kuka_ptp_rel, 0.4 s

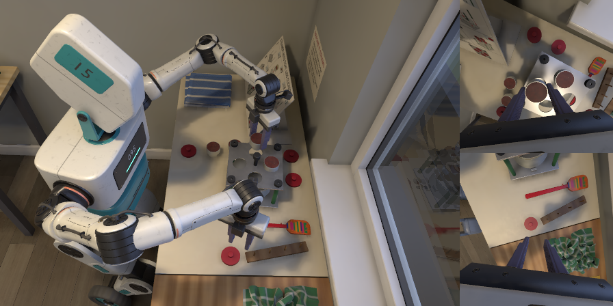R joints 127 17 -125 77 -50 80 145, 520 -121 192, 0 0 -100, 98 -17 0, 40. L joints 117 47 -103 88 108 -97 87, 491 277 198, -1 0 -100, 72 -69 -1, 57. Torso joints 253. Base. Camera 558 -571 1172, -12 61 -78, 97 25 5

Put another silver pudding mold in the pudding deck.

R: PTP_REL {A1 0.00, A2 0.06, A3 -0.02, A4 0.08, A5 -0.03, A6 -0.06, A7 0.01}
L: PTP_REL {A1 -1.29, A2 -0.24, A3 0.00, A4 1.60, A5 -1.00, A6 1.80, A7 0.38}
L: GRIP(47.1)
